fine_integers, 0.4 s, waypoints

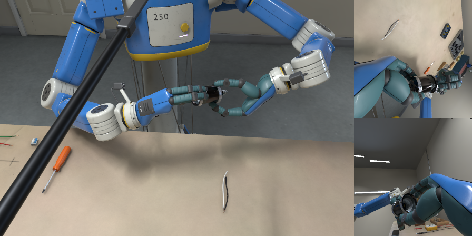R 533 -49 267, -16 96 -21, 60 27 75, 59, tips 15 10 125, 21 84 126, 4 83 125. L 528 10 255, -41 -90 14, -18 23 96, 38, tips 15 -19 124, 21 -71 125, 4 -73 125. Base. Camera 1058 -235 742, -69 19 -70, 27 96 0
53327,-4903,26700,-5463,-20389,-15472,5859,1546,980,12477,2063,8355,12566,426,8322,12525,52810,960,25506,13473,-4802,-1332,3810,1550,-1913,12414,2133,-7141,12516,440,-7303,12506,0,0,0

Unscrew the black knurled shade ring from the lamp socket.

53234,-4864,26665,-11532,-15379,-10785,5909,1560,936,12478,2100,8363,12568,429,8304,12531,52748,974,25643,14394,-7246,1562,2349,1736,-4809,11618,1993,-5449,12015,541,-6124,12192,-5,-17,-2
